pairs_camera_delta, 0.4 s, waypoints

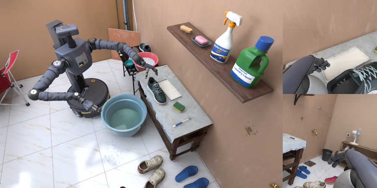R -369 135 1446, 66 56 50, 49 18 -85, 70, tips 15 4 124, 23 89 125, 6 89 125, -10 40 66, -22 39 59. L 97 -173 1596, 18 88 44, -93 29 -22, 96, tips 15 10 124, 21 -103 125, 4 -103 125, -13 -104 122, -28 -103 103. Base. Camera 1847, -1 -65 -76

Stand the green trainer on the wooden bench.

R: position x=+0 y=-1 z=-1 grip=+1 thumb thumb_x=+0 thumb_y=+0 thumb_z=+0 index index_x=+0 index_y=+0 index_z=+0 middle middle_x=+0 middle_y=+1 middle_z=+0 ring ring_x=+0 ring_y=+0 ring_z=-1 little little_x=+1 little_y=+0 little_z=-1 | L: position x=-59 y=-48 z=-18 rotation rx=+0.0 ry=+0.1 rz=+0.8 thumb thumb_x=+0 thumb_y=+1 thumb_z=+0 index index_x=+0 index_y=-1 index_z=+0 middle middle_x=+0 middle_y=+0 middle_z=+0 ring ring_x=+0 ring_y=-1 ring_z=+0 little little_x=+0 little_y=+0 little_z=+0 | base forward=+0 left=+0 turn_left=+0.0
